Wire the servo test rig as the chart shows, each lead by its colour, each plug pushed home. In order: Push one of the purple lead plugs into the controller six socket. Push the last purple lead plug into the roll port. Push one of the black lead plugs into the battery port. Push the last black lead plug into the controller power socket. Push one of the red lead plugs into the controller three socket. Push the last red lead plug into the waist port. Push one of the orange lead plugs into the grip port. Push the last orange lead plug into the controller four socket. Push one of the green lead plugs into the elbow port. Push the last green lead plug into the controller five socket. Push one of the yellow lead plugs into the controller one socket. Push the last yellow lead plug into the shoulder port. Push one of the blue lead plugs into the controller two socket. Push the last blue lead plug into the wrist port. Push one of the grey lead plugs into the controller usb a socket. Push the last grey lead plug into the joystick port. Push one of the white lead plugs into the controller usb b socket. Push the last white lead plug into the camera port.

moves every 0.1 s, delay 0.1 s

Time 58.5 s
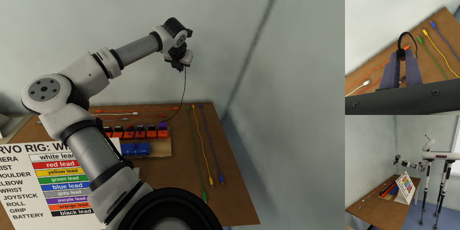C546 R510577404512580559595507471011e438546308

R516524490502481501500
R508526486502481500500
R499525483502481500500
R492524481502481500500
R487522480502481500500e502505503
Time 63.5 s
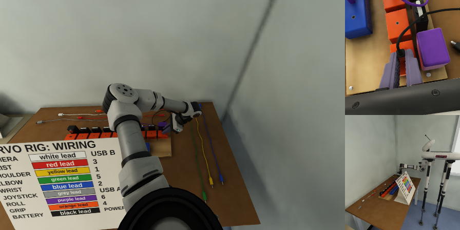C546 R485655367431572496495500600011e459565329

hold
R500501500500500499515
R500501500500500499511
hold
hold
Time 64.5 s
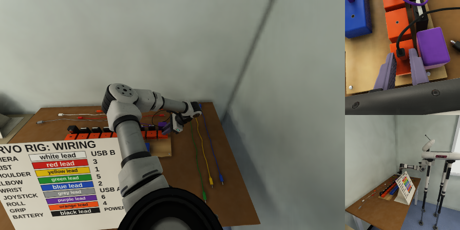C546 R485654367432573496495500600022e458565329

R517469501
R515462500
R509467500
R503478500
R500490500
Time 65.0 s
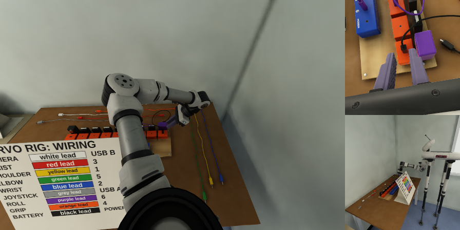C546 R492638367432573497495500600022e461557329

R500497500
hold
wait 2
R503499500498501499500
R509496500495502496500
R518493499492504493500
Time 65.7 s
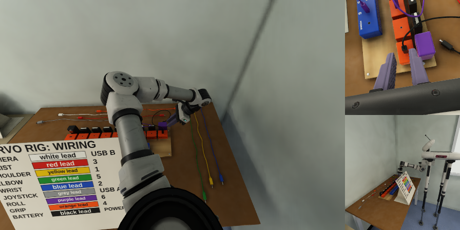C546 R493636367433574496496502600022e461555329

R528489498488507489500e507493501
R539484497485511485500e510488501
R549477495483514480500e511488501
R558470493481517476500e512488501
R566464490480521472500e514487501
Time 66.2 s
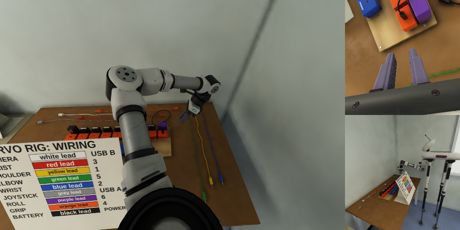C546 R513627365453587485519526595022e465552329

R572455486481524468500e515485500
R576447482483527465500e514485499
R576438478485529463500e515485499
R575431474487531461500e516485499
R570427471490530460500e514486498
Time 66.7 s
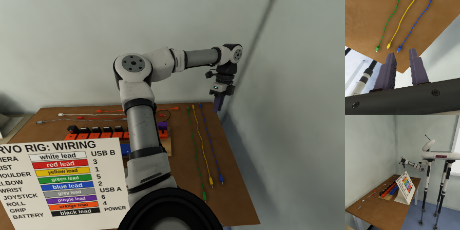C546 R552599356500595467576521561022e473544329

R562424469493528461500e512487497
R552424469495526462500e511488497
R543429470496523465500e510490497
R533437473497520470500e509492498
R524447477499515476500e507493498
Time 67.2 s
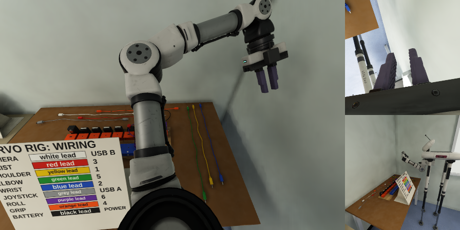C546 R581560340538577448592465517022e481536328

R516460483499511482500e504495498
R509476489499507488500e503498499
R504490496
hold
hold
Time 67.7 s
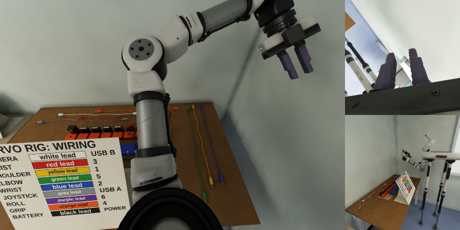C546 R587545334547566442583445504022e483534327

R500500500
B506501500
B520504501
B535506501
B544508502
B542507502
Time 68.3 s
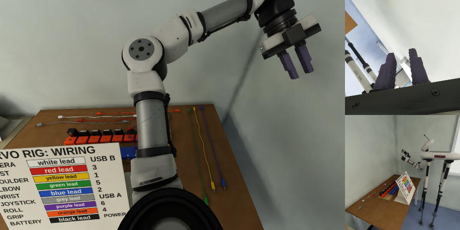C546 R587545334547566442583445504022e483534328

B531505501
hold
hold
hold
hold
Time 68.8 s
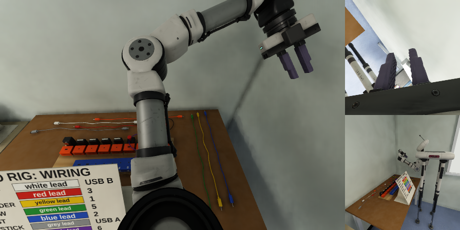C546 R587545334547566441583445505022e483534327

R499501503500500499500
hold
R500500499
hold
hold
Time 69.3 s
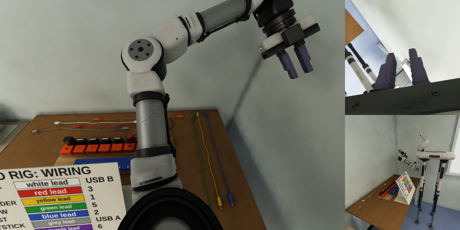C546 R587545334548566442583444505022e483534327

hold
hold
R501496497500502498500
R504486490500507492500
R507473480499515484500e507505504
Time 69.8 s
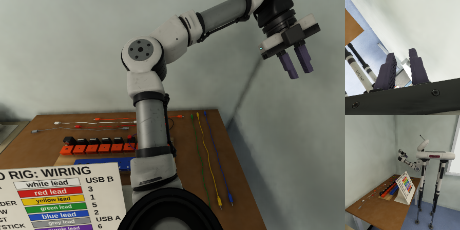C546 R587545333548565441582443504022e483534327

R507460471499521477500e511506505
R504448464499526469500e513509506
R497439462498530462500e517512508
R489434463496531457500e518513508
R480432467495530453500e518515508
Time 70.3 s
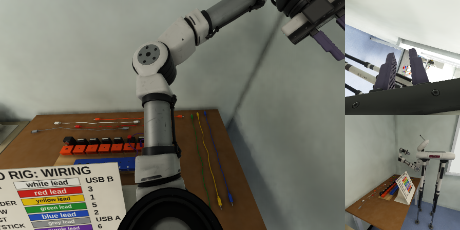C546 R589521318545542421542412478022e489538330

R471435474494527452500e519516508
R466442483492524454500e518515507
R466452491491520459500e515512505
R470463496492515466500e514511504
R476474500494511475500e510509502
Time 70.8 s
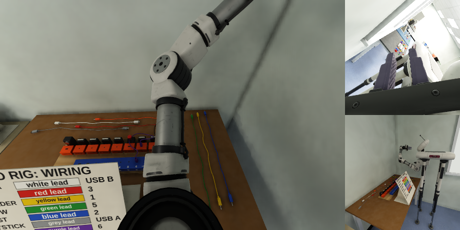C546 R574490305521503402454412488022e498545333

R485486501496506486500
R494494501498503494500
R499499500
hold
hold
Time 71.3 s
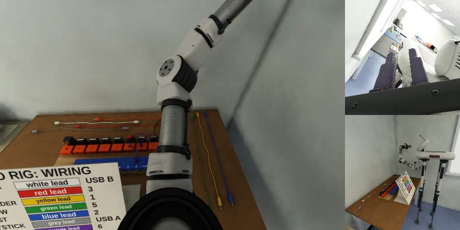C546 R567482305510493401432426499022e502547334

hold
R500500499
R500498497499502501500
R499495493499504501500
R498493489500505501500e511500499
R496491484501507502500e516500499
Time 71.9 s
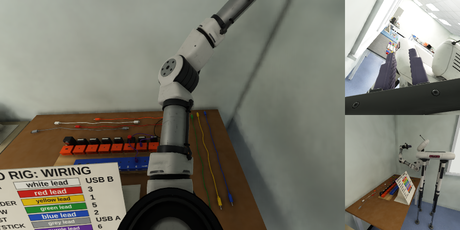C546 R567481303506492400433426502022e503547334

R495489482500510503500e519500498
R494488479500512503500e522499497
R491486476501513503500e526499495
R488484475501515502500e529499493
R485484474501517502500e532498492
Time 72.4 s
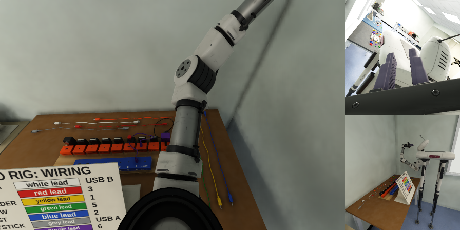C546 R563474292486494401439422514022e513546333

R481484474502518502500e534498490
R477483475502519501500e535499488
R473483478502521499500e539499484
R469484481502522497500e540498481
R466486485501522495500e541499478
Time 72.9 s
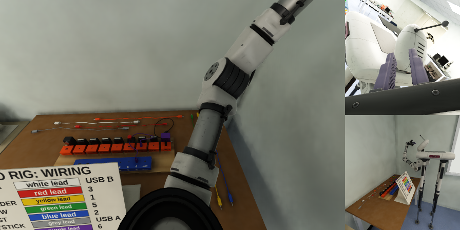C546 R551465279452497412447421531022e532545327

R463488490500523494500e540499476
R461491498499524493500e541499472
R461494506499524492500e539499469
R464499514498524491500e538499466
R468503521497525490500e537500461
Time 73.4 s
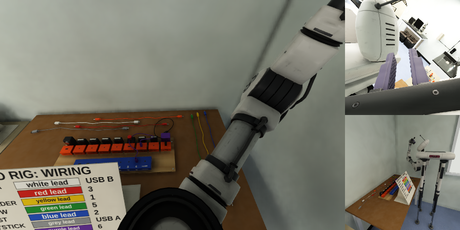C546 R531461278420506440455427552022e553545313

R473508528496525490500e535501459
R480513534495524491500e532501458
R488519540493524491500e530502455
R495525544489524490500e528502451
R500530547483524489500e523501452
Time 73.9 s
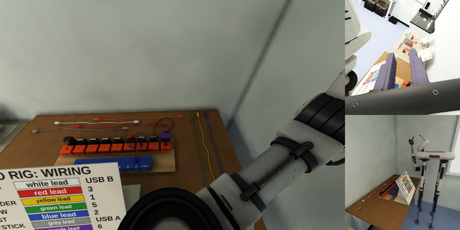C546 R519467295404519479472441576022e571545292

R502536549475524490500e519502454
R502542550466524493500e515502459
R503546549460522496500e511503463
R503549545456521499500e509504468
R503552541453521501500e507504472
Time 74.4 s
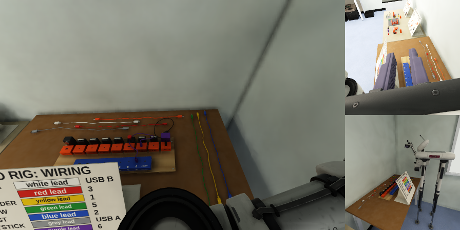C546 R521489321404529505504497600022e581546269

R504555537452520503500e505503474
R507555533454519505500e504504476
R510555528456519506500e504505477
R512554522459518507500e503504477
R513552517462517507500e502503478
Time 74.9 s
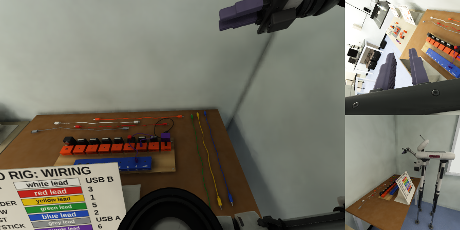C546 R524519339405529514531573561022e584549255

R513550513464515507500e501503480
R512547509467514508500e501504482
R512542506471513507500e500503483
R511537504475511507500e499500485
R510532502479510506500e499500486
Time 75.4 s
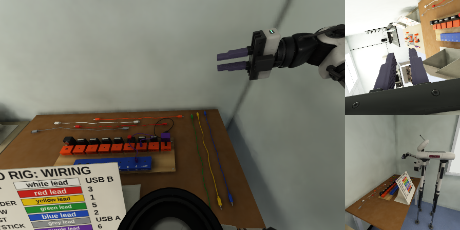C546 R531544344406526522527596498022e585551245

R508528500482508505500
R506522500486506505500
R504516500489505504500
R503510500493503502500
R502504499497501500500
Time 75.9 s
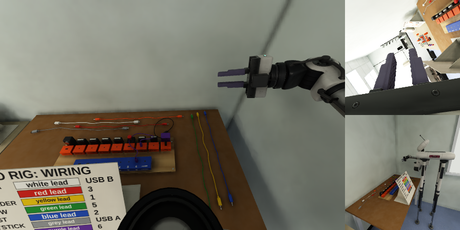C546 R535556345407524526515594469022e585552240

hold
R500500500
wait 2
R499501501
R495506504498499499500
R489514510495498497500e502501515
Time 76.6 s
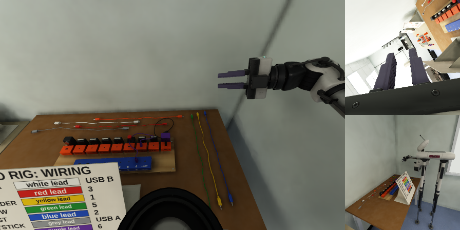C546 R534557345407525526516593467022e585552240

R482522517492497495500e503504526
R474531523490497493500e502503535
R467538526488496490500e499500543
R462542527487495488500e497502548
R459545527487496487500e493502553
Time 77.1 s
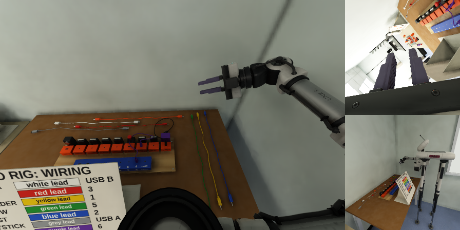C546 R521573356410541514530583453022e585553255

R457545525488496486500e490502552
R457543521490496485500e487502550
R460539517493497486500e485501544
R466532514495498488500e485501537
R474525510496498491500e487500528
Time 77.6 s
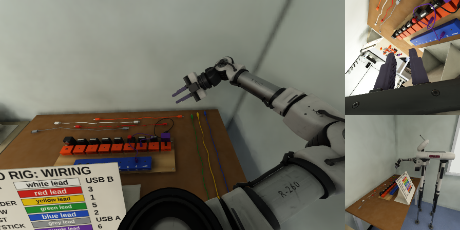C546 R499595367422563498552563442022e579554282

R482516506498499494500e491501519
R491509503
R497502501500500499500
R500500500
hold
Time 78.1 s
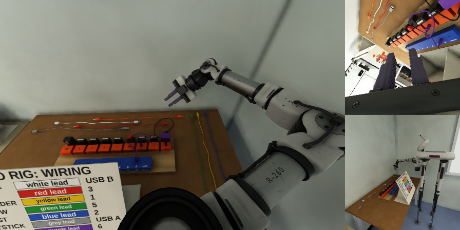C546 R492602369427569495558557441022e575555292

hold
R500501500500500499500
R498509501498501497500
R495525504495501494500e493502513
R493543508491502489500e486506525
R491558509489504483500e479506534
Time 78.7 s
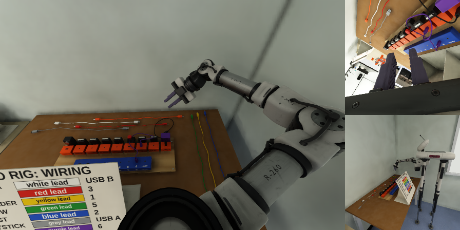C546 R491606370431572493560552439022e573555294

R492567508489504479500e473507539
R494570506490504477500e469506539
R498566505492504476500e467505536
R501555505495504477500e469503530
R502541504498503481500e474502523
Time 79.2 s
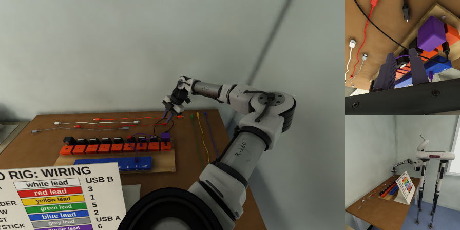C546 R488641374460590481568515428022e559559314

R502526502500502488500
R502512501500501494500
hold
hold
hold
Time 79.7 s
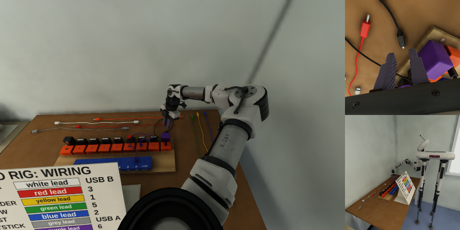C546 R489653375478596480567500426022e551560321

R498504499498500503500
R496509497495500506500
R496511497492500509500
R497511497490501511500
R498512498490501512500
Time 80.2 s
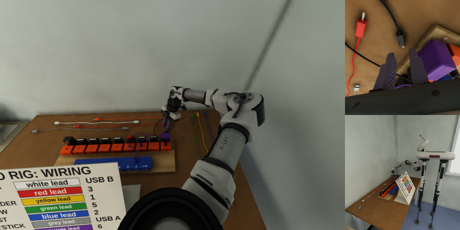C546 R488657374469591472567500426022e552566321

R498512498490501512500
R498512499490501512500
R498512499490500512500
R499512499492500510500
R500511500494501507500
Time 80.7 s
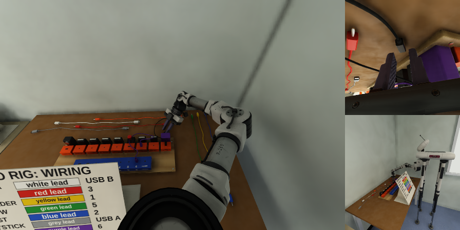C546 R487663373450575457566500425022e551583322

R500506500
R500502500499500501500
hold
hold
R500501500
R500503500
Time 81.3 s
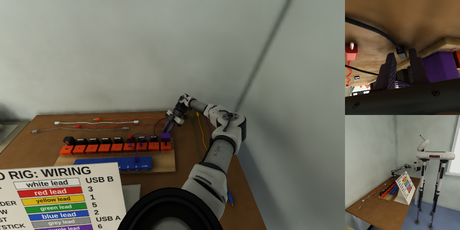C546 R487665373446571454565500424022e549589323

R500505500
R500506500
R500500500
hold
hold
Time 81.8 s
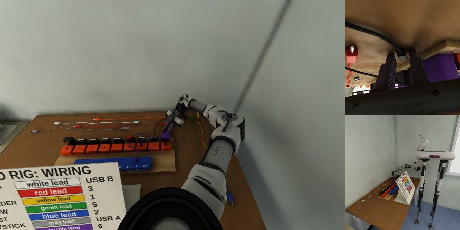C546 R487666373446571454565500424022e549590323

hold
hold
hold
R500500500500500500478
hold
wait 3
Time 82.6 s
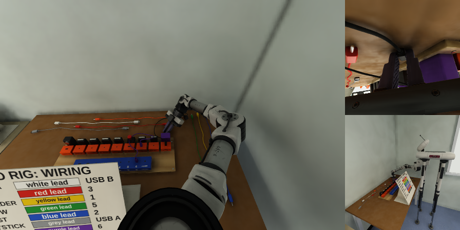C546 R487666373446571454565500424012e549589323

hold
hold
R500495500501499500500
R500487500503497501500
R500476500506494503500
R501467500510490504500
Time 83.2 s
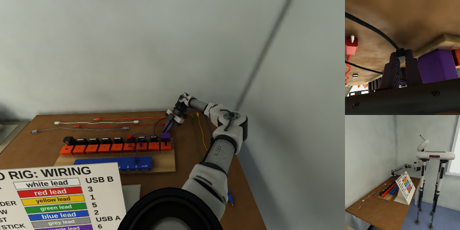C546 R487663373447572455567503426011e550588323

R502460499512487505500
R503456499513487505500
R505456498513487505500
R508456497513487505500
R511457495512486505500
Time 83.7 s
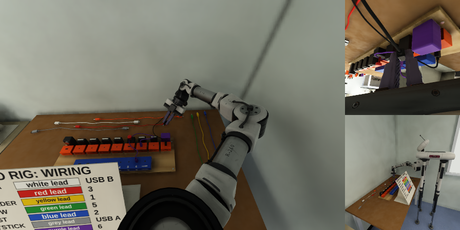C546 R488641373450577460581525447011e556575318

R514458494512486505500
R517460493513487506500
R520461493513487506500
R524463491512487505500
R526464490512487505500
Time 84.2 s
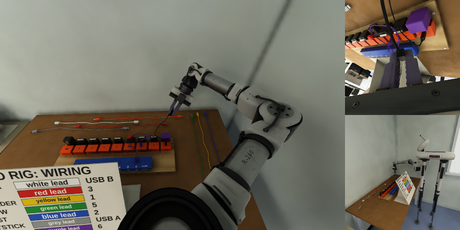C546 R497618369452581467587543477011e565565309

R527466490513487505500
R529467489513486505500
R529468487512486505500
R528469486512487505500
R521474480513487505500
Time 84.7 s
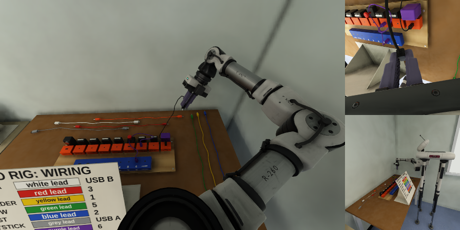C546 R513600363451584475585552510011e574560295

R510480471513487505500
R494494469512487505500
R479508472512487505500
R469518476512486505500
R467522479512487506500
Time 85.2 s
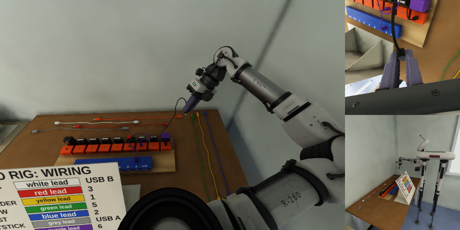C546 R511596349449584483573553543011e582563281

R466523481513487506500
R467523481513487505500
R466523481513487505500
R466524482513487505500
R467524482513487505500
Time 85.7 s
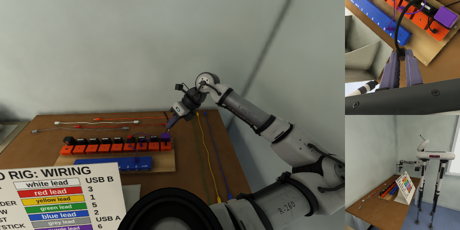C546 R493609338444582490554545571011e584576277

R467524482513487506500
R468525482513487506500
R469526482513487505500
R471529484513487505500
R473532485513487505500
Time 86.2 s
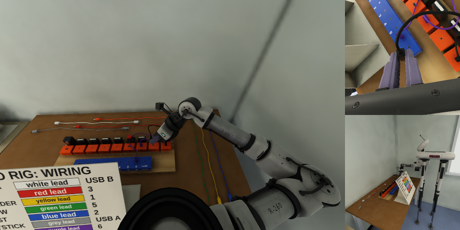C546 R475623328438578495530529591011e583591277

R477536487513487505500
R482538490513487505500
R489538494513487505500
R495535497513487505500
R499528499510490504500
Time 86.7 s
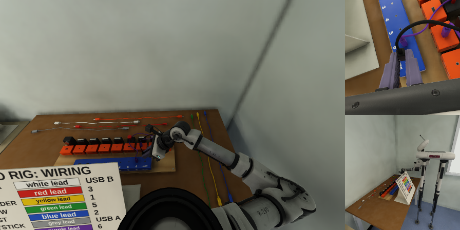C546 R465643323431572497504508600011e580608274

R500519500506494502500
R501510500
R501504500
hold
hold
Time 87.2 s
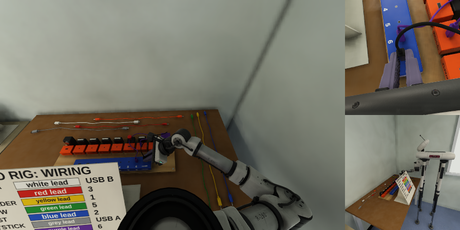C546 R465650323429571497496500600011e579613270

hold
R499501500
R498503501
R498505502
R498505502
R499505501
R500506500
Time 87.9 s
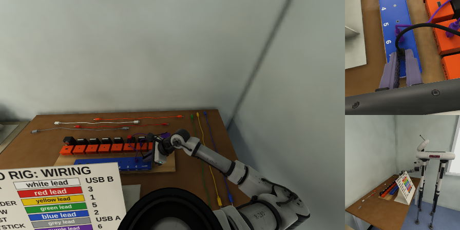C546 R465652323429571497496500600011e578614271

R500506500
R500506500
R500507500
R500509500
R500510500
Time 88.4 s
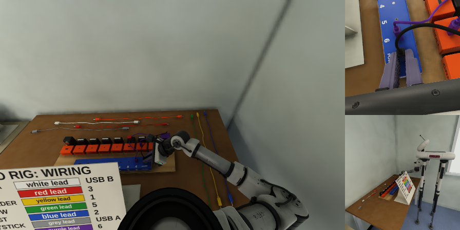C546 R465654324429570497496500600011e578615270

R500509500
R500511500
R500501500
hold
R500501500500500499500
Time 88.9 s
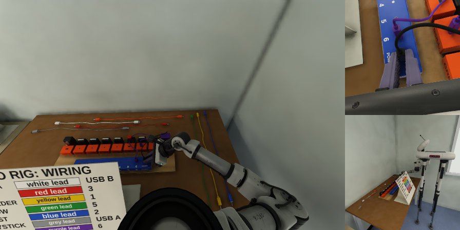C546 R465655324428570498496499600011e578615269

hold
hold
hold
R500500500500500500500
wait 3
R500500500500500500514
R500500500500500500510
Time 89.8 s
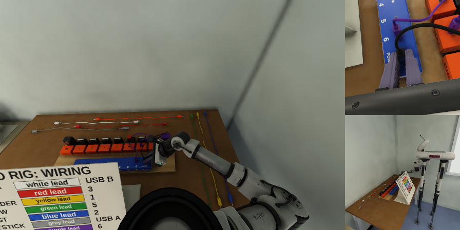C546 R465655323429570498496499600011e578615269

hold
hold
R502498500500500499500
R507494500500499497500
R512486500500499494500
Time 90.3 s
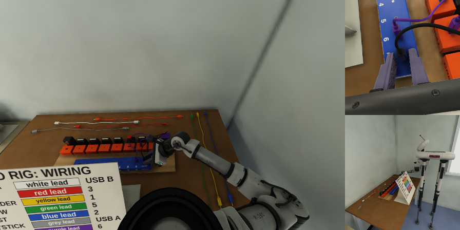C546 R465654323429570498496499600021e578615269

R515476501500500489500
R515468503500501486500
R511461509501500485500
R508462519501500485500
R507473534500500485500
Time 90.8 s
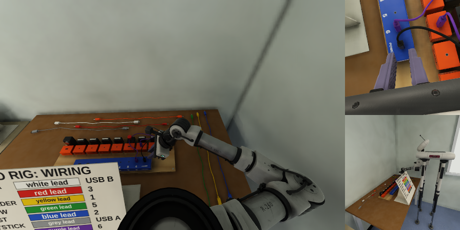C546 R472640325445583498496499600021e581597279

R508485547500500485500
R508493552500500485500
R509497552501500484500
R509499552501500484500e471477539
R509501553501501484500
